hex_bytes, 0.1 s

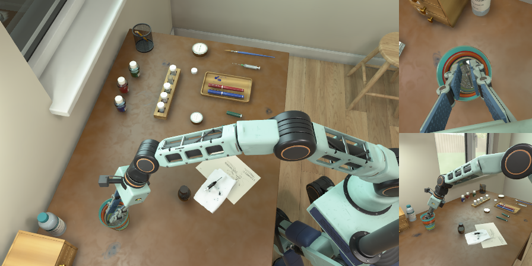R -252 965 289, -47 84 -27, -50 0 87, 19. Camera 1054, 1 86 51, 100 -1 0

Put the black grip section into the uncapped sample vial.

8187FF7C3800800800DD4
